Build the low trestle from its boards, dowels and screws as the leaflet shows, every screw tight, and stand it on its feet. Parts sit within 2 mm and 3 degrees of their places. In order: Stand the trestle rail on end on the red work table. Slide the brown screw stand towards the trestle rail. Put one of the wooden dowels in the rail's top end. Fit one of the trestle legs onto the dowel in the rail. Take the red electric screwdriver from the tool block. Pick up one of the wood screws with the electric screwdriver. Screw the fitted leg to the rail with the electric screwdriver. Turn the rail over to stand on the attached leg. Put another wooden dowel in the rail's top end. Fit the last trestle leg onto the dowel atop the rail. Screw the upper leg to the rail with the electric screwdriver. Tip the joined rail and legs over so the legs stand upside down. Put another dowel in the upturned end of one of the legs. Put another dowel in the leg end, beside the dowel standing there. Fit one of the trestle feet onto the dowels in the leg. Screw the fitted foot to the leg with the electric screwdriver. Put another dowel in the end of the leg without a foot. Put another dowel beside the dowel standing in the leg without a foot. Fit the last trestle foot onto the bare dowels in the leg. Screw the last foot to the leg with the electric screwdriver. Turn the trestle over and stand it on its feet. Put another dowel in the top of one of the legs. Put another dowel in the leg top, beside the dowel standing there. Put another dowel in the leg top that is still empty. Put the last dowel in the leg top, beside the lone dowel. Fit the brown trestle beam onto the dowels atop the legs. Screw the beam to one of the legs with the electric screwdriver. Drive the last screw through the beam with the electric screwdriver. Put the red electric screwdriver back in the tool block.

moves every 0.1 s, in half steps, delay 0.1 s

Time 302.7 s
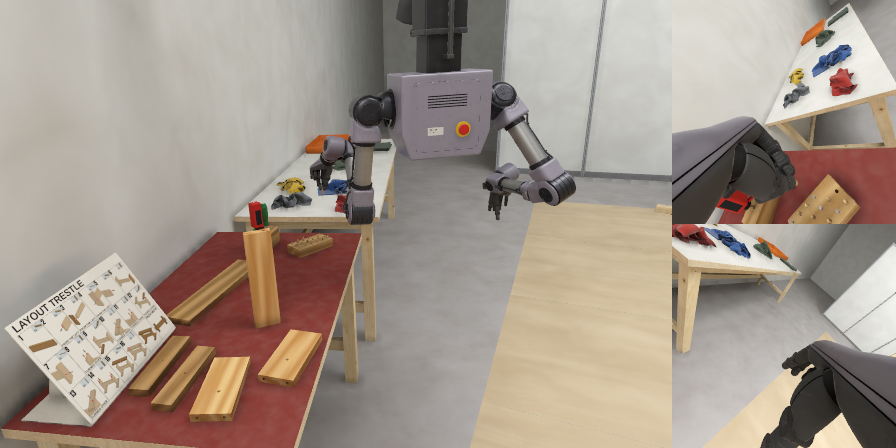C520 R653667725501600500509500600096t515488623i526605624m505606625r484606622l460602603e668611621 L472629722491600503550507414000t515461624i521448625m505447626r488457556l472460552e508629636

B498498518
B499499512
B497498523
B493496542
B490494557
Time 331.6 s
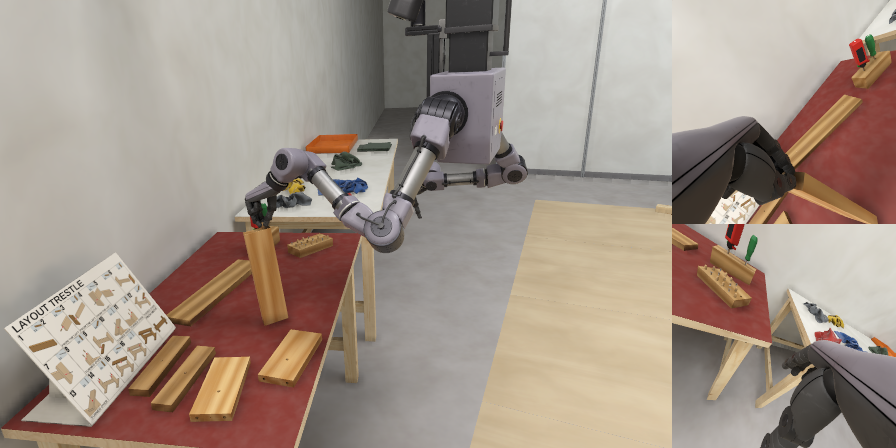C520 R563667734500600500423500564096t515488623i526605624m505606625r484606622l460602603e657611688 L433613576491600497588506453000t516460624i521448625m505447626r488457556l472460551e519606528

Lt499508500i501490500m500491500r500501507l500501506
Lt499508501i501490501m500491501r500501506l500501505
Lt499508502r500501505l500501504
Lt499506501i500498500m500498500
Lt499505501
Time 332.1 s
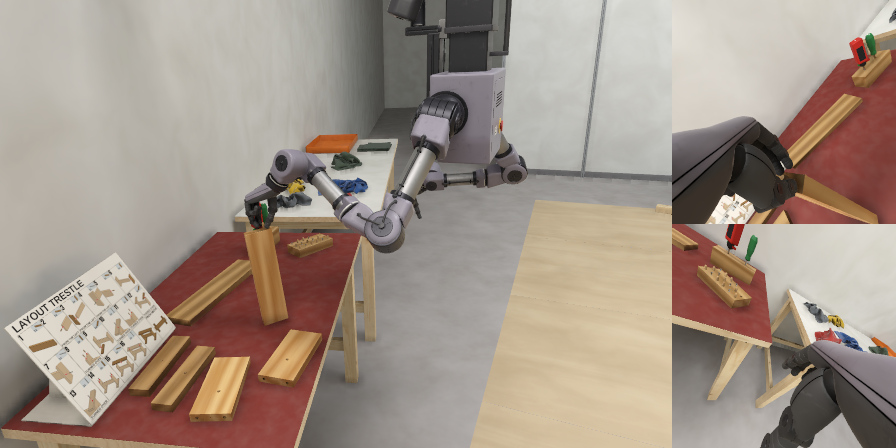C520 R563667734500600500423500564096t515488623i526605624m505606625r484606622l460602603e657611687 L433613576491600497588506453015t515467624i522437625m505437625r489459565l473462558e519606528

hold
Lt500503501
hold
hold
L503506501
L503506503t500501500
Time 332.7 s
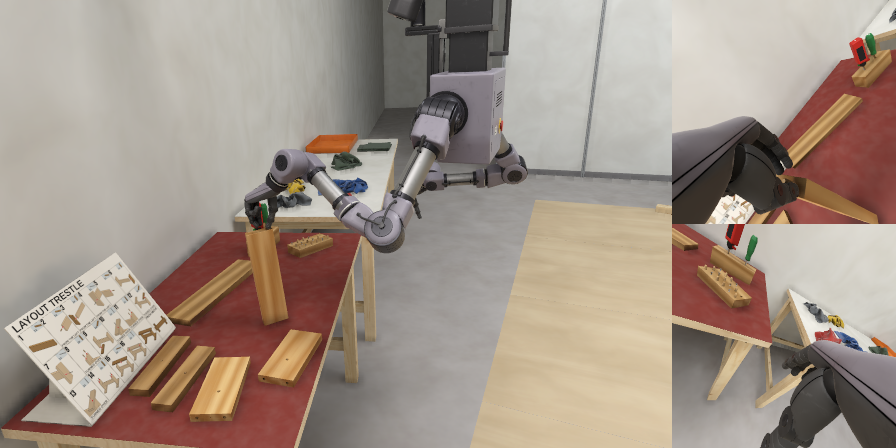C520 R563667734500600500423500564096t515488623i526605624m505606625r484606622l460602603e657611687 L433613576491600497588506453018t515471625i522437625m505437625r489460566l473462559e519606528

L506506504498500501500t500500501
L506506506499500503500
L508506505499500503500
L508508505499500503500t499500500
L509508507497500503500
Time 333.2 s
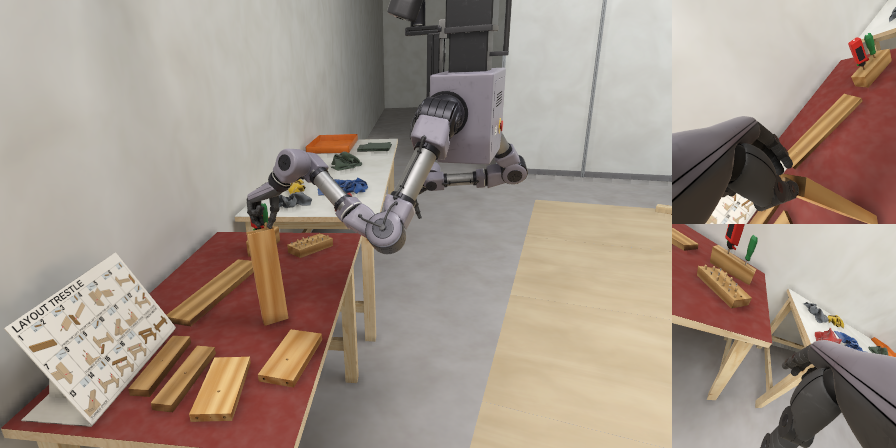C520 R563667734500600500423500564096t515488623i526605624m505606625r484606622l460602603e657611687 L435613577490599496588507453017t515469625i522437625m505437625r489460566l473462559e520608529

L512508509497500503500
L512508509497500503500
L509508507
L509508507496500501500t500502500
L509508507
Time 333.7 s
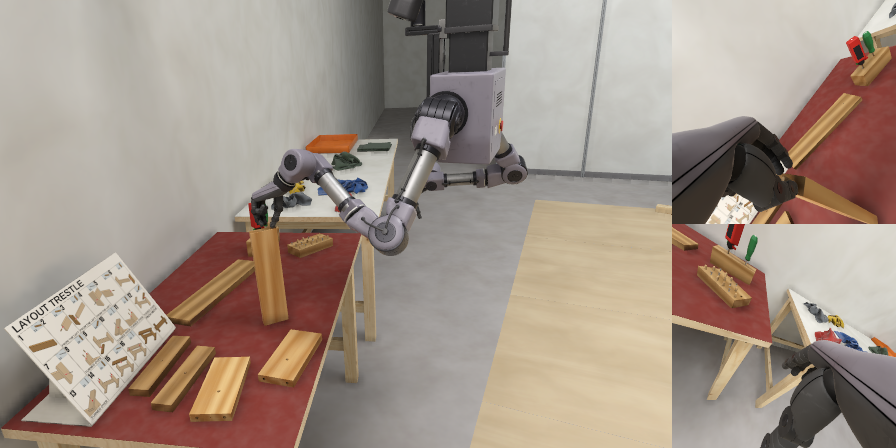C520 R563667734500600500423500564096t515488623i526605624m505606625r484606622l460602603e657611687 L437614579487599494588508453016t515468625i522437625m505437625r489460566l473462559e522611533

L508508505497500503500
L506506504
L505506502
L503506503
hold
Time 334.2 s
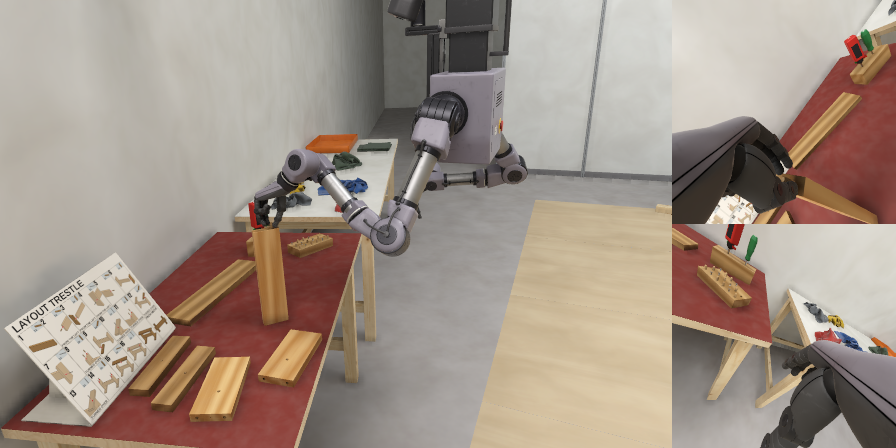C520 R563667734500600500423500564096t515488623i526605624m505606625r484606622l460602603e657611687 L438614580486599492588509453016t515469624i522437625m505437625r489460566l473462559e524614537

L503506501
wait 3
L502502499t501502501
hold
L502500499
L503496501t501502500
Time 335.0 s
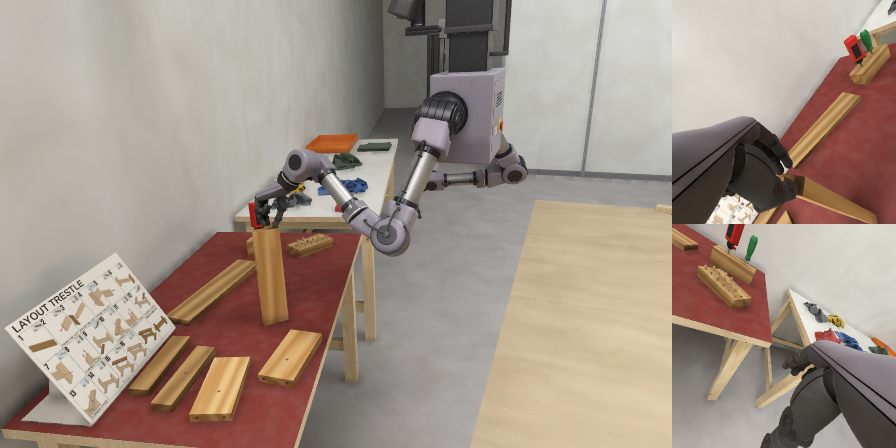C520 R563667734500600500423500564096t515488623i526605624m505606625r484606622l460602603e657611688 L439614580486599492588509453017t515469625i522437625m505437625r489460566l473462559e524614537

L503494501
L502488499t501500500
L501484497t500499500
L499476498
L500468500
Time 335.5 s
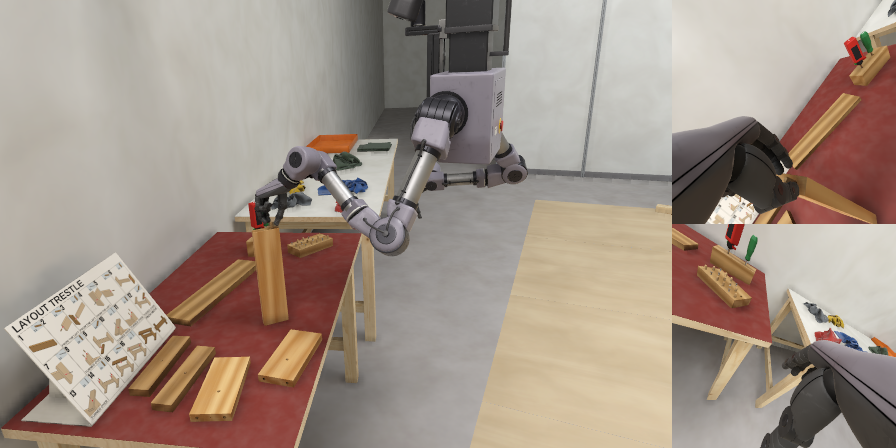C520 R563667734500600500423500564096t515488623i526605624m505606625r484606622l460602603e657611688 L439612580486599492588509453018t516470625i522437625m505437625r489460566l473462559e523613536

L500462500t499499500
L500462500
L500466500
L500472500
L500482500
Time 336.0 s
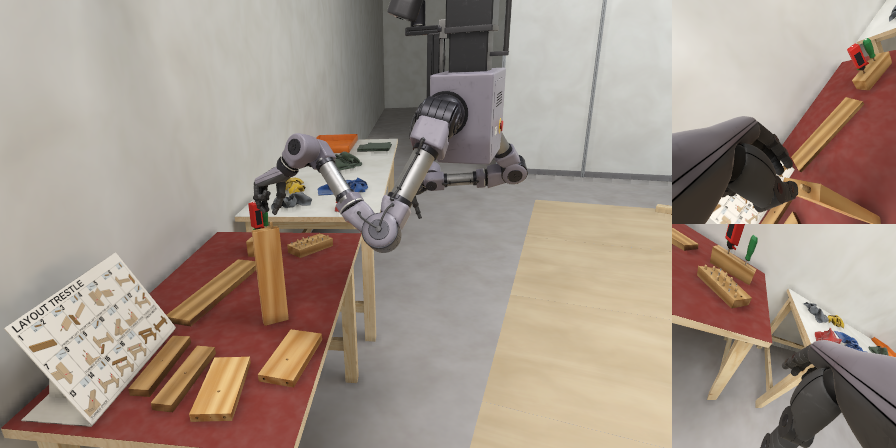C520 R563667734500600500423500564096t515488623i526605624m505606625r484606622l460602603e657611688 L439603580486599492588509453016t515469625i522437625m505437625r489460566l473462559e517610536

L500490500
hold
hold
hold
Lt500502500i500496501
Lt499518502i502478501m500488501r500500505l500500501
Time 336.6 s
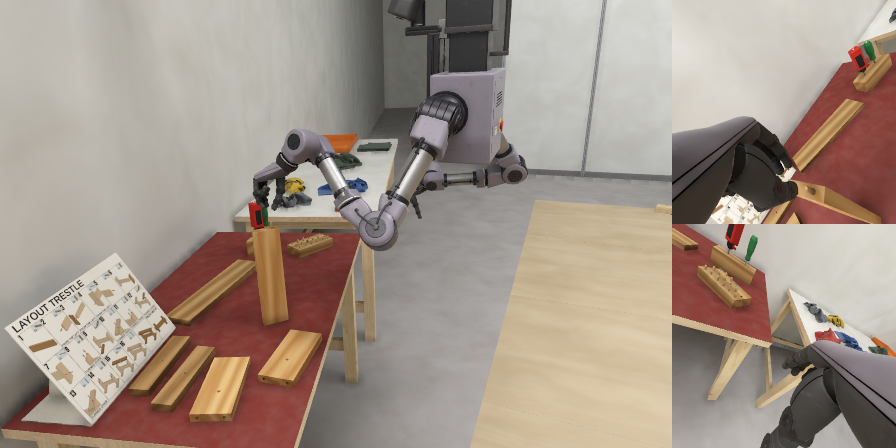C520 R563667734500600500423500564096t515488623i526605624m505606625r484606622l460602603e657611688 L439600580486599492588509453017t515469625i522437625m505437625r489460566l473462559e516609536

Lt499542499i505453494m500463499r500489529l500501515
Lt500558487i506443483m500446490r497450547l496478541
Lt502548481i505455479m500449482r493415530l487435537
Lt501529482l482415504
Lt500515489i501491493m500485490r496456488l486437480
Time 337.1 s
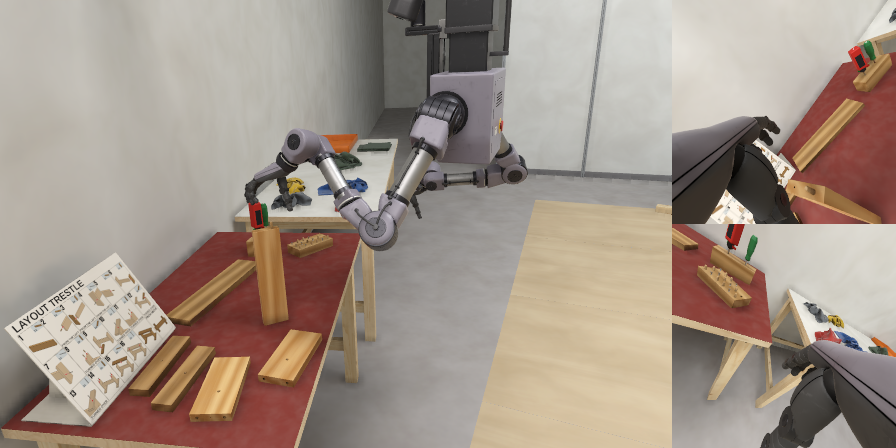C520 R563667734500600500423500564096t515488623i526605624m505606625r484606622l460602603e657611687 L439600580486599492588509453096t516523617i528373609m505378614r484395615l465419606e516609536

Lm500492494r498483490
Lt499515489l498494492
Lm500498498
hold
hold
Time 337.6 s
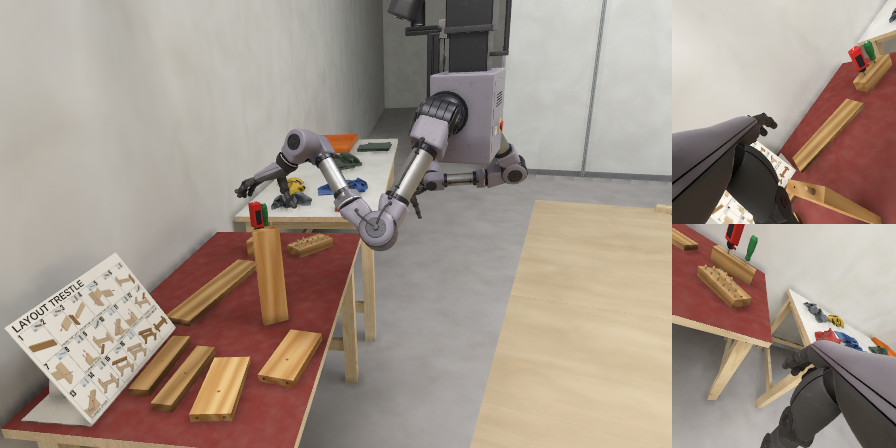C520 R563667734500600500423500564096t515488623i526605624m505606625r484606622l460602603e657611687 L439600580486599492588509453096t515537607i529368605m505367605r481367602l455377584e516609536

L488516490499498498500t500498502i499504504m500503504r500503504l501504505
L475532477501496496500t500496503i499506505m500505505r501505505
L463550462504494492500t500496503i499506505m500505505
L458564449505494490500t500499500i500501501m500501500r501505504
L465574438505494490500t499497502i500502501m500502500
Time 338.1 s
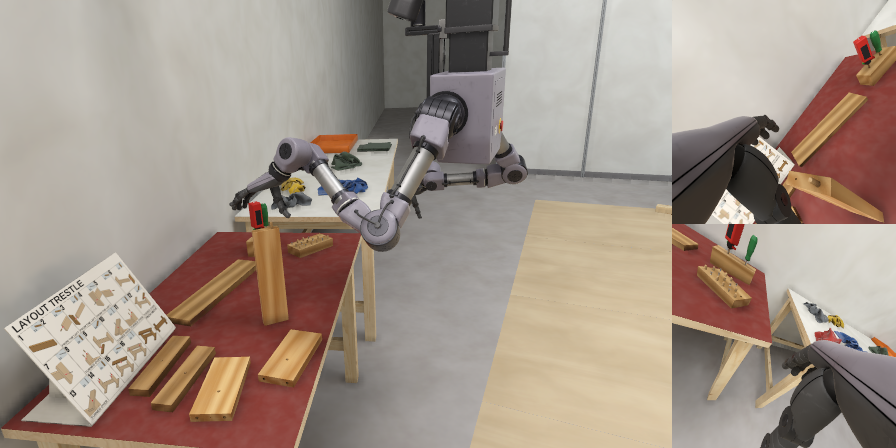C520 R563667734500600500423500564096t515488623i526605624m505606625r484606622l460602603e657611688 L434608574490599493590506456096t515534609i528374610m505372610r482372606l456381589e517607531

L476578434505494490500t500498501i500502501m500502502
L495580432503494490500m500501501
L508580433503496490500i500499500
L521582435504496492500i500500501m500501501
L527582439504496494500
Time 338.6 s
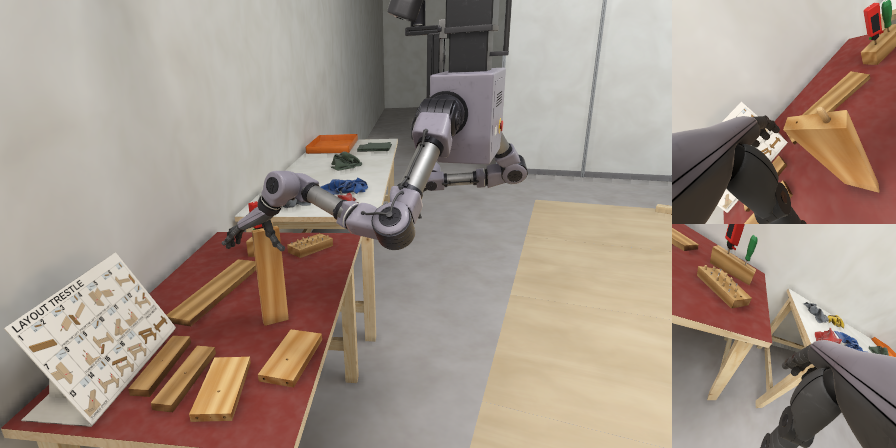C520 R563667734500600500423500564096t515488623i526605624m505606625r484606622l460602603e657611688 L431629557500600495592498460096t515532610i528374610m505373611r482375609l456381589e523597514

L532582442502498495500
L535584443502498495500
L538584446
L541586447501498497500
L542584451501496497500
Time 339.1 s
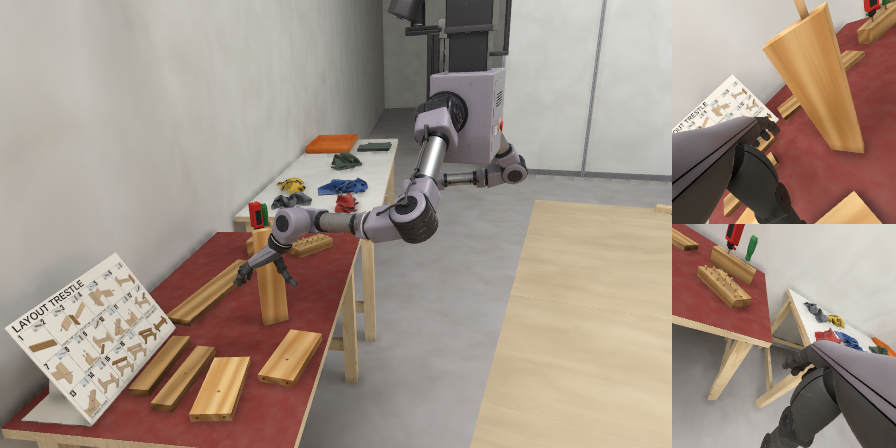C520 R563667734500600500423500564096t515488623i526605624m505606625r484606622l460602603e657611688 L440650543504600498592495462096t515532610i528375612m505374612r482375609l456381589e533588501

L544586452
L544586452
L545584454500496500500
L539572460
L535562466
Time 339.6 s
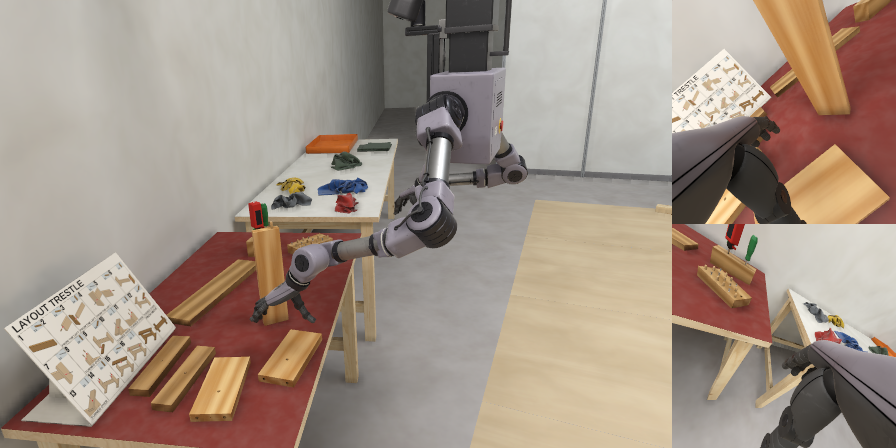C520 R563667734500600500423500564096t515488623i526605624m505606625r484606622l460602603e657611688 L452672530506600498593494465096t515532610i528375612m505374612r482375609l456381589e543591500

L523544475500498500500
L515530484
L506512494
hold
L500500500
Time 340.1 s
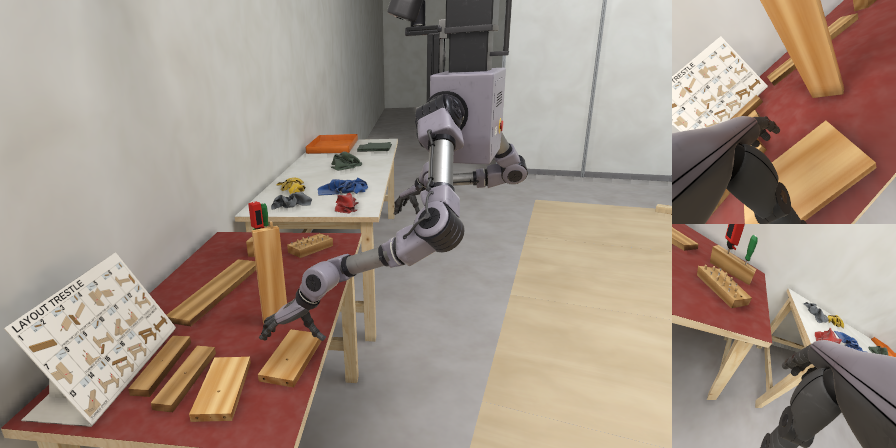C520 R563667734500600500423500564096t515488623i526605624m505606625r484606622l460602603e657611687 L456680526506600499594494466096t515532610i528375612m505374612r482375609l456381589e548595502

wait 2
L501518497
L501538496
L501554497
L500554500499500503500
L500542500
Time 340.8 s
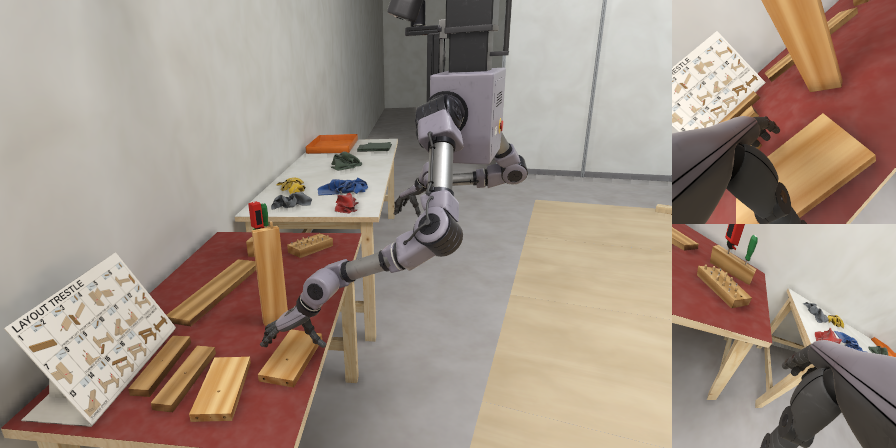C520 R563667734500600501423500564096t515488623i526605624m505606625r484606622l460602603e657611687 L457687525506600499594494466096t515532610i528375612m505374612r482375609l456381589e548601506

L500526500
L499512498
hold
hold
Lt500498502i500503502m500502502r500501501l501502502
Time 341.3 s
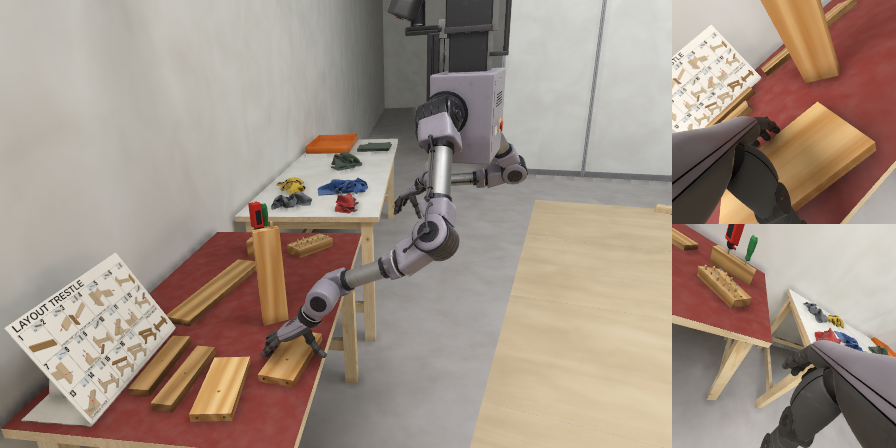C520 R563667734500600500423500564096t515488623i526605624m505606625r484606622l460602603e657611687 L456693525505600498594495466096t515532610i528375612m505374612r482375609l456381589e548606511

Lt500496505i499506504m500505504r501505504l501505505
Lt500496505i499506504m500505504l501505505
Lt500495504i499505504m500506504r501505504l501505504
Li500499500m500505504r500505504l501505504
Lm500505504r500505503l501505503
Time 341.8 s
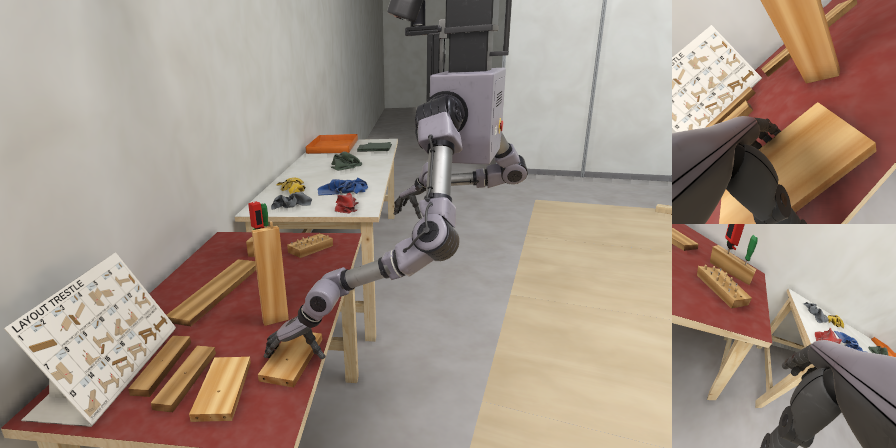C520 R563667734500600500423500564096t515488623i526605624m505606625r484606622l460602603e657611687 L456693525504600498594495466096t515527616i528380616m505381617r483380613l458389596e548606511

Lt500498501m500505504r501505503l501505503
Li500499499m500500499r501505503l501504503
Lt499497500l501504503
Lt499496501r500499500
Lt500496502r500499499l501504503
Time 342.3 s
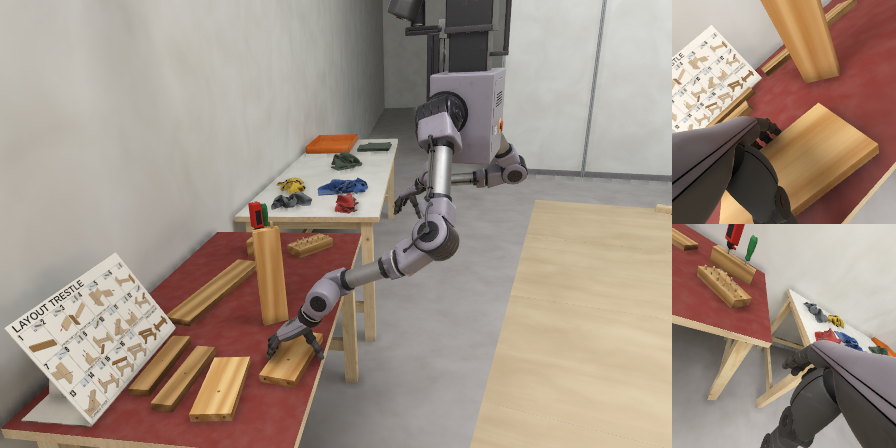C520 R563667734500600500423500564096t515488623i526605624m505606625r484606622l460602603e657611687 L456693525504600498594495466096t515522618i528378614m505382618r483386617l460396601e548606511

Lt500495503
Lt500497502l501503502
Lt500500499l501503502
Lt500502498l501503502
Lt500502499l501503502
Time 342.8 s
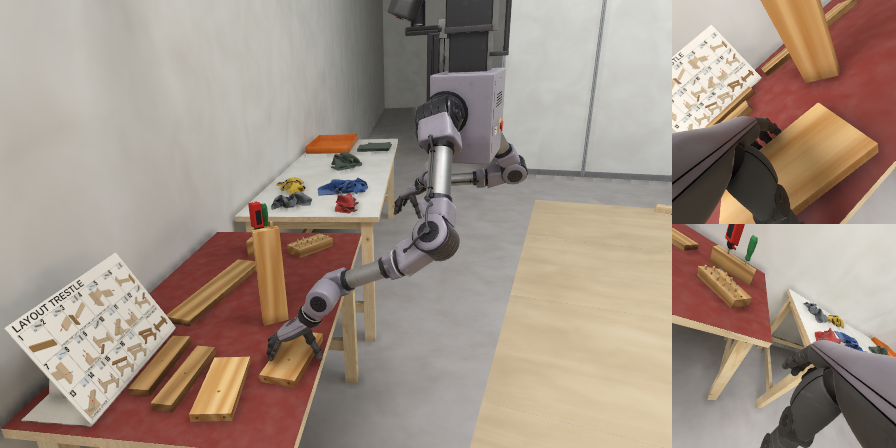C520 R563667734500600500423500564096t515488623i526605624m505606625r484606622l460602603e657611687 L457693525505600498594495466096t515518620i528378614m505382618r483385616l461400605e548606511

Lt500497502l501504502
Ll501504502
Lt500495503
Lt500496502l501504502
Lt500496502l501504502
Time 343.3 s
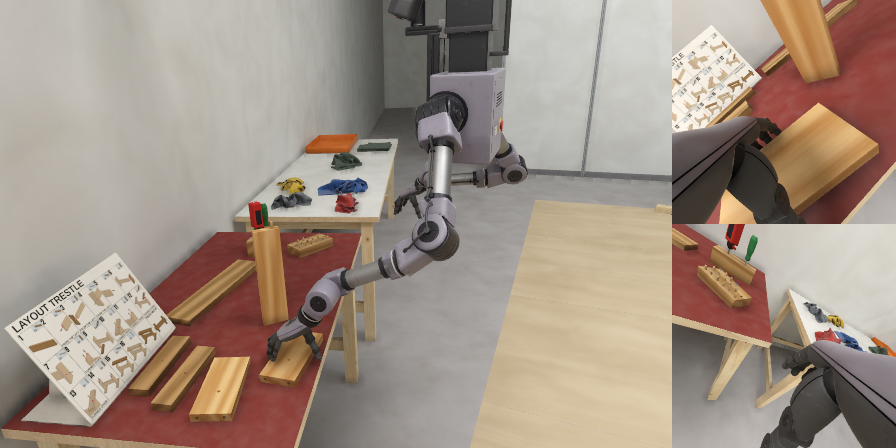C520 R563667734500600500423500564096t515488623i526605624m505606625r484606622l460602603e657611687 L456693525504600498594495466096t515515622i528378614m505382618r483385616l462406607e548606511

Lt500495502
Ll501504502
Lt500496501l501505501
Lt500496501
Lt500499500l501505501
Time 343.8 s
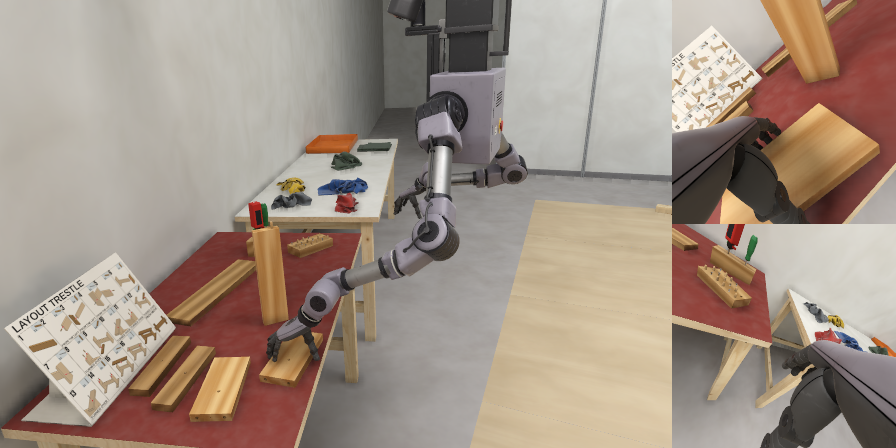C520 R563667734500600500423500564096t515488623i526605624m505606625r484606622l460602603e657611687 L456693525504600498594495466096t515509624i528378614m505382618r483385616l463411609e548606511

Lt500501500l501507501
hold
Ll501506500
Lt500498500l501505500
Lt500495500l501505500
Lt499500500l501506500
Lt500503499l501506500
Lt500504499l501507500
Lt500501500l501507501
Lt500501500l501507501
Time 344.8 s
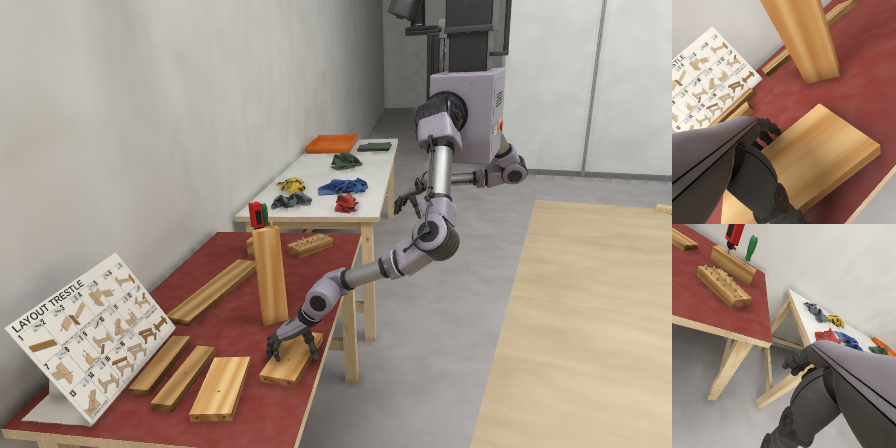C520 R563667734500600500423500564096t515488623i526605624m505606625r484606622l460602603e657611687 L456693525504600498594496465096t515509624i528378614m505382618r483385616l465421609e548606511

Ll501506500
L504504501t500499500
Ll501504500
Ll501505500
Lt500501500
Ll501505500
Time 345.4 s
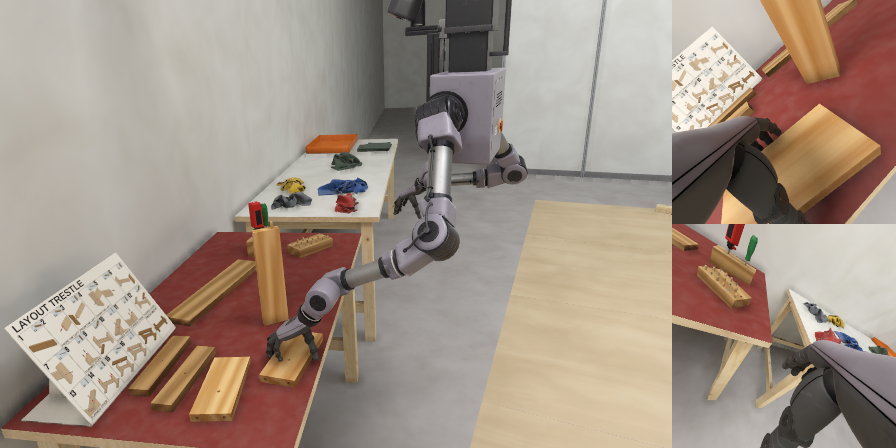C520 R563667734500600500423500564096t515488623i526605624m505606625r484606622l460602603e657611687 L456693525504600498594496465096t515509624i528378614m505382618r483385616l467429609e548606511

Ll501505500
Lt500498500
Ll501505500
Lt500499500l501505500
Lt500502500l501505500
Lt500498501l501505500
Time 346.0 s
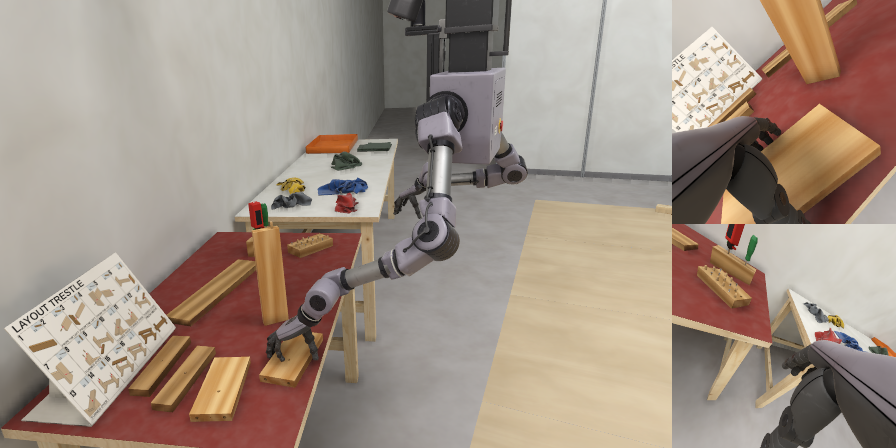C520 R563667734500600500423500564096t515488623i526605624m505606625r484606622l460602603e657611687 L456693525504600498594496465096t515508624i528378614m505382618r483385616l468434609e548606511

Lt500494501l501505500
Ll501505500
Lt500496500l501506500
Lt500497499l501506500
Ll501506500
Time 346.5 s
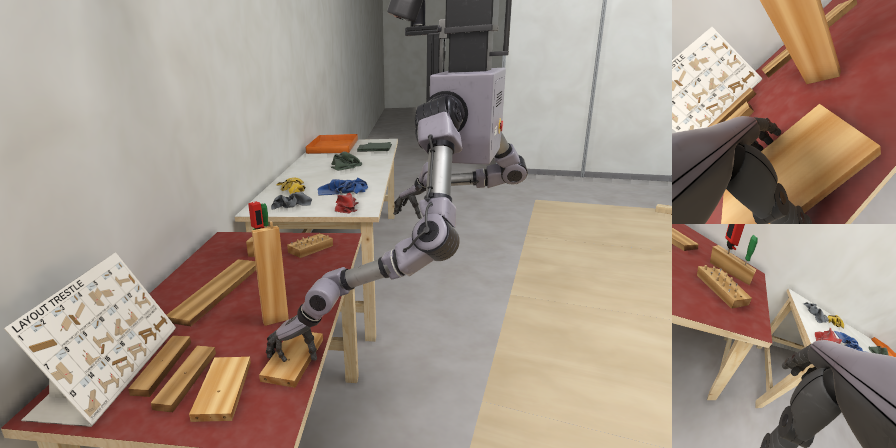C520 R563667734500600500423500564096t515488623i526605624m505606625r484606622l460602603e657611687 L456693525504600498594496465096t515503625i528378614m505382618r483385616l469440610e548606511

Lt500496500l501507499
Lt500494500
Lt500493500
Lt500509500i499508506m500511507r501508505l495476502
Lt500522496i499511508m500507505r500504503l487438484
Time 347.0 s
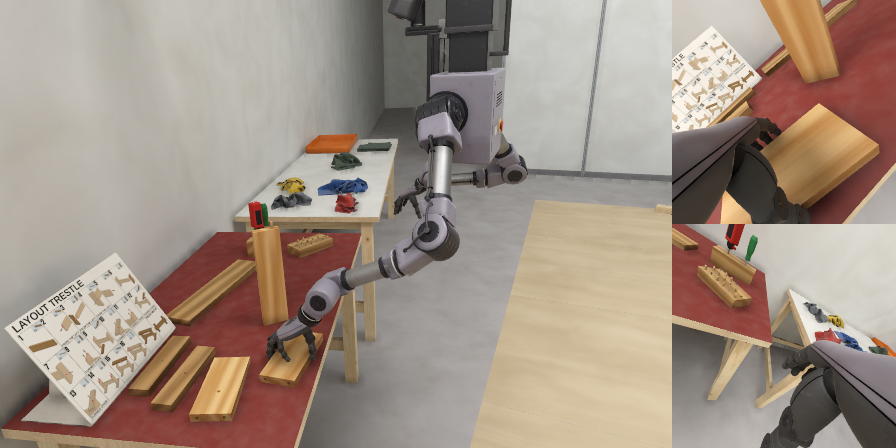C520 R563667734500600500423500564096t515488623i526605624m505606625r484606622l460602603e657611687 L456693525504600498594495465096t515497624i528378614m505382618r483385616l471447609e548606511

Lt500526492i499506504m500501501r500499500l485431475
Lt500518492i500499498m500494495r500496496l489453469
Lt500512494i501492493m500490493r499492494l498489490
Lt500509494i501489490m500490492r499489492
Li501492493m500493494r499491493
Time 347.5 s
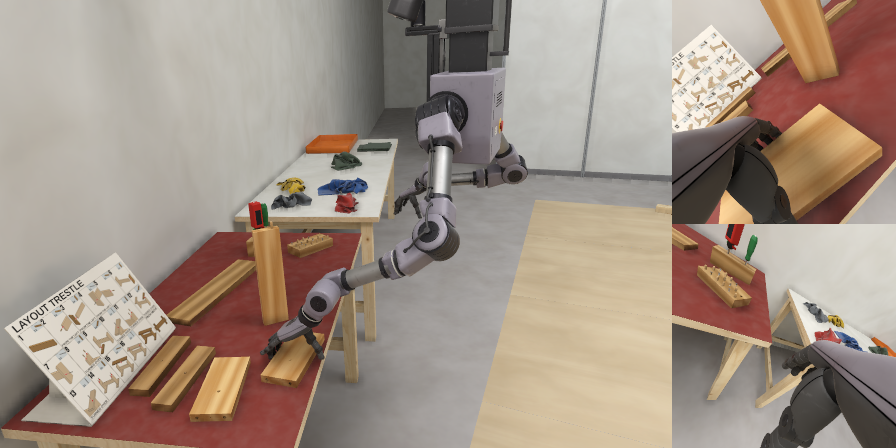C520 R563667734500600500423500564096t515488623i526605624m505606625r484606622l460602603e657611688 L457693525505600498594495466096t515524617i527383617m505381618r483384615l456378586e548606511

Li500496497
Li500499500l500499499
hold
Lt500501498
Lt500500498
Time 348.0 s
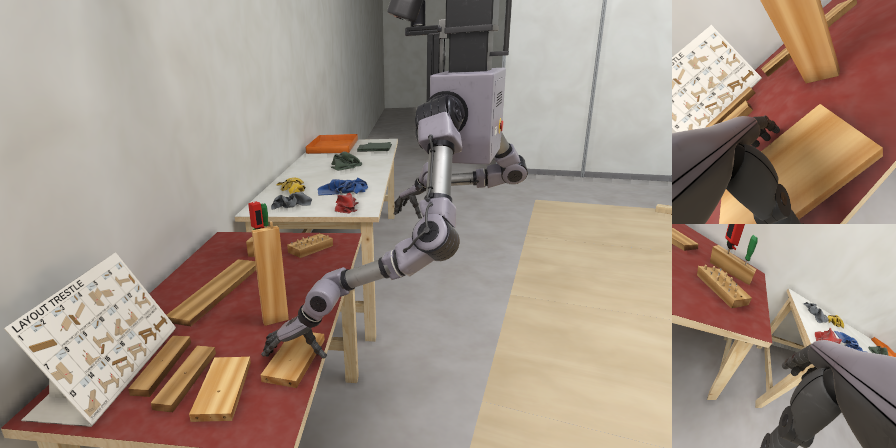C520 R563667734500600500423500564096t515488623i526605624m505606625r484606622l460602603e657611688 L456693525505600498594495466096t515532612i528375611m505375612r482375608l457381590e548606511

hold
Lt500500499
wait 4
L501500497
hold
hold
hold
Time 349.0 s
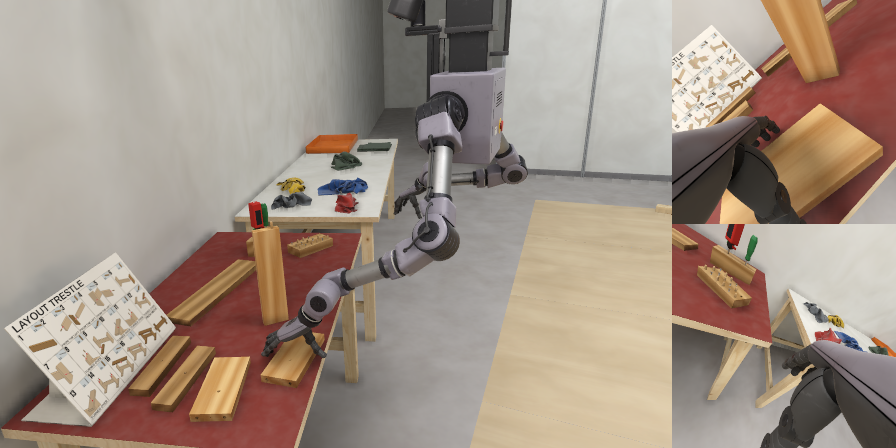C520 R563667734500600500423500564096t515488623i526605624m505606625r484606622l460602603e657611688 L457693525505600498594495466096t515531611i528375611m505375612r482375608l456381590e548605511

L500482500
L500464500
L499450498
L500448500
L499458503
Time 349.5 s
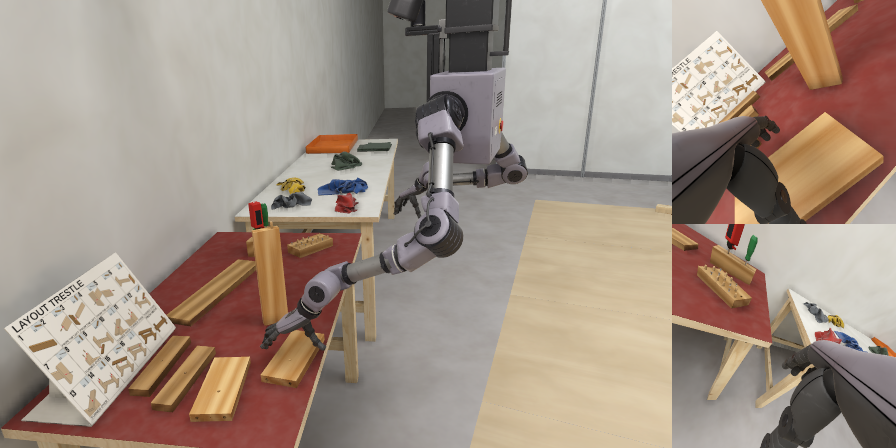C520 R563667734500600500423500564096t515488623i526605624m505606625r484606622l460602603e657611688 L456686525504600498594495466096t515531611i528375611m505375612r482375608l456381590e549601506

L500476500
L501490502
hold
L500500500
hold
hold
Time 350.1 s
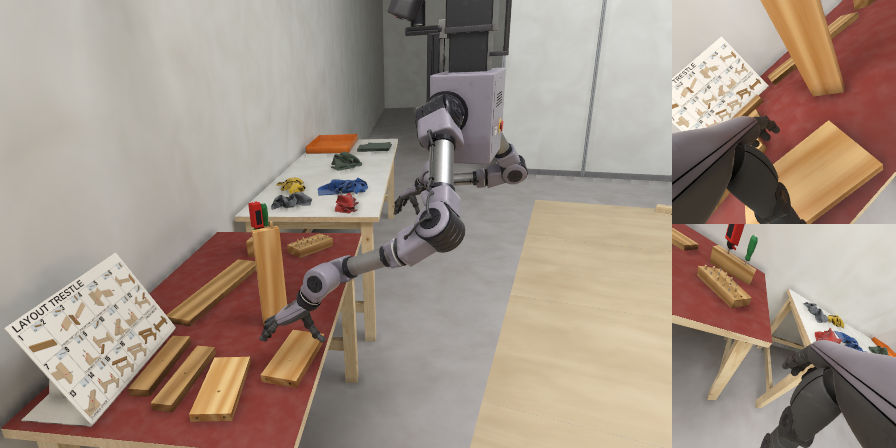C520 R563667734500600500423500564096t515488623i526605624m505606625r484606622l460602603e657611688 L457681525505600498594495466096t515531611i528375611m505375612r482375608l456381590e548595502

L506516500499498498500
L512534498
L510550498
L504552501
L501540502
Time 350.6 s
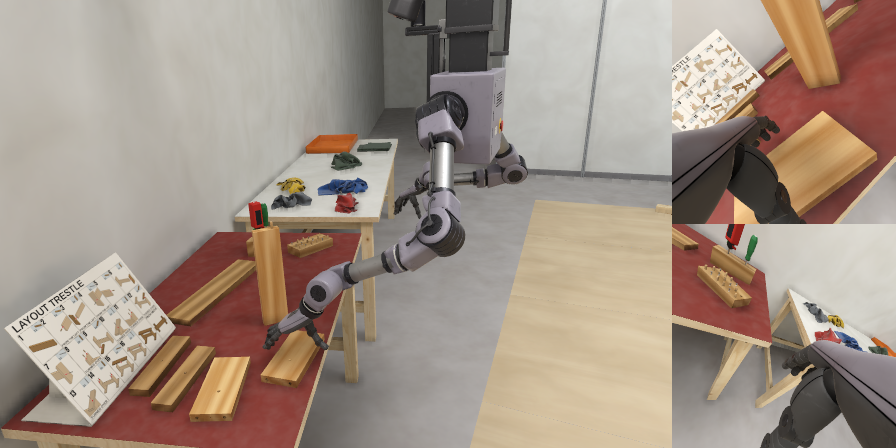C520 R563667734500600500423500564096t515488623i526605624m505606625r484606622l460602603e657611687 L458688525506600498594494467096t515531611i528375611m505375612r482375608l456381590e549600506

L500526500
L500512500
hold
L500500500
Lt500499502i500501501m500501501r500500501l500502502
Lt500496505i500504504m500504504r500504504l501505505
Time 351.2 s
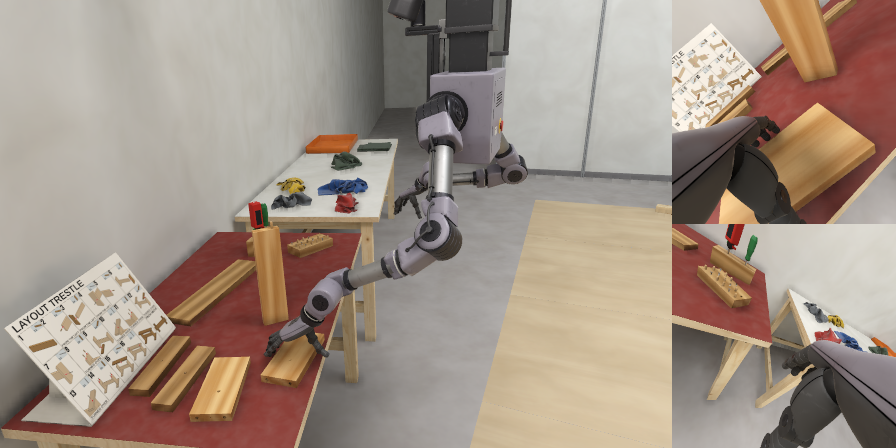C520 R563667734500600500423500564096t515488623i526605624m505606625r484606622l460602603e657611687 L458693525505600498594494467096t515531611i528375611m505375612r482375608l456381590e549605510

Lm500504504l501505505
Lt500496504i499505504m500505504r501506504l501505504
Lt500497502i499507505m500506504r501506504l501505504
Li499507504m500506504l501505503
Lt500498500i500501500m500505503r500504503l501505503
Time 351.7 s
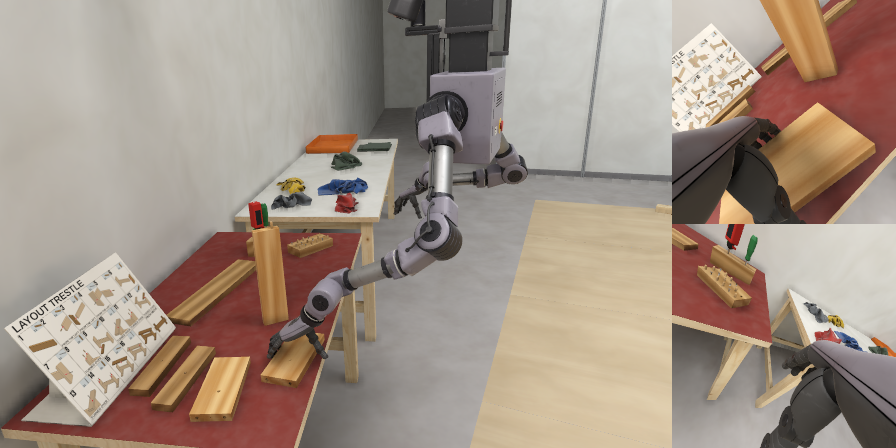C520 R563667734500600500423500564096t515488623i526605624m505606625r484606622l460602603e657611687 L458693525505600498594494467096t515526617i528380616m505381618r483381614l458389597e549605510

Lt500498500m500505503r500504503l501504503
Lt500498500m500505503r500505503l501504503
Lt500496501m500501500r501505503l501504503
Lt500495502m500499499r501505503l501504503
Lt500495503r500500499l501503502
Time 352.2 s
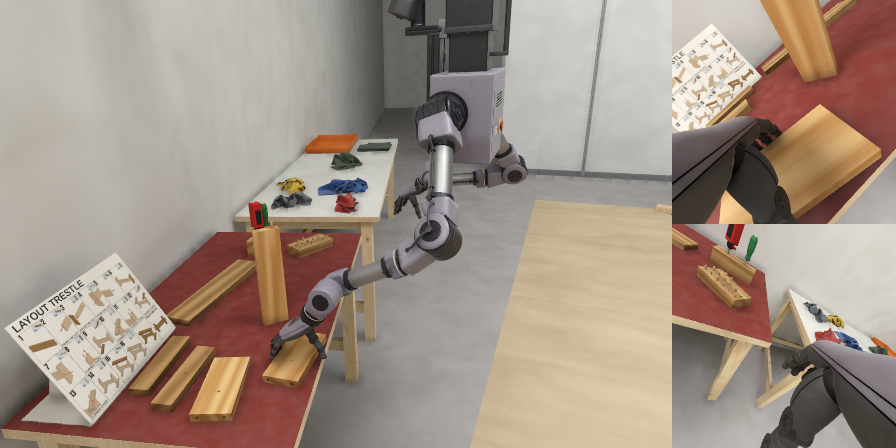C520 R563667734500600500423500564096t515488623i526605624m505606625r484606622l460602603e657611687 L458693525505600498594494466096t515522618i527381616m505387622r483388618l460396602e549605510

Lt500496502r500500499l501503502
Lt500496503r500499499
Lt500496502r500499500
Lt500495502l500502501
Lt500493502l501503502
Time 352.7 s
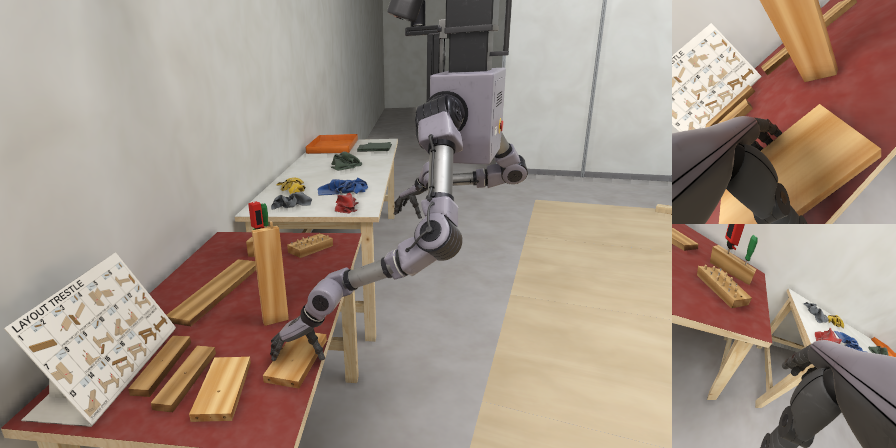C520 R563667734500600500423500564096t515488623i526605624m505606625r484606622l460602603e657611687 L458693525505600498594494467096t516515622i527381616m505385620r483387618l461400604e549605510

Lt499502499
Lt499508496l501504502
Lt500505498l501504502
Lt500498501l501504502
Ll501504502
